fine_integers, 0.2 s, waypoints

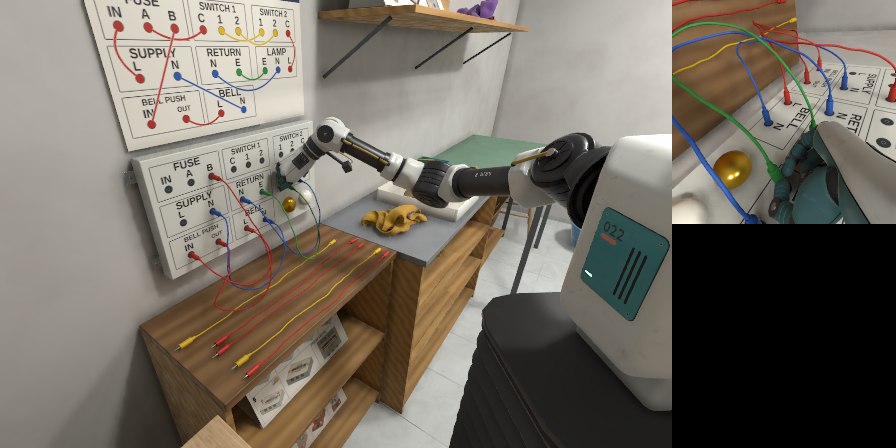R 537 -660 1032, 44 -60 -67, 62 74 -26, 0, tips 18 35 106, 18 56 108, 7 45 63, -10 43 56, -22 42 51. Base. Camera 423 307 1404, -4 -88 -47, -100 4 0
53691,-66004,103247,6913,22964,-6460,36,1841,3527,10614,1842,5615,10812,671,4509,6291,-981,4333,5608,-2196,4160,5112,0,0,0

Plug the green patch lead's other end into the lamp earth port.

54268,-66357,103601,6654,23074,-6422,0,1997,5310,9522,2245,3941,9633,670,4490,6269,-989,4354,5590,-2165,4160,5111,12,-10,3
